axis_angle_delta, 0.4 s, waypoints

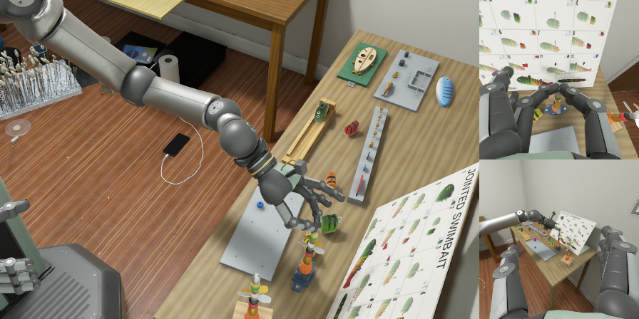R 476 -100 415, 55 83 -7, 83 -54 16, 126, tips 0 -75 145, 23 74 147, 0 74 147, -23 74 147. L 775 323 216, 84 -2 -54, -2 -100 0, 0, tips 0 8 144, 23 -78 145, 0 -5 145, -23 -77 145. Base. Camera 971 -262 1075, -36 55 -75, 82 57 3

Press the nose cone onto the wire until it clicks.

right position: 0.1 0.0 -0.1; rotation: -0.39 0.92 -0.01 0.1
left position: -0.1 0.0 -2.5; rotation: 0.10 0.99 -0.04 1.0; thumb: 0.0 -2.2 -1.2; index: 0.0 0.0 0.0; middle: 0.0 3.2 -2.1; ring: 0.0 0.0 0.0
base: 0.0 0.0 0.0
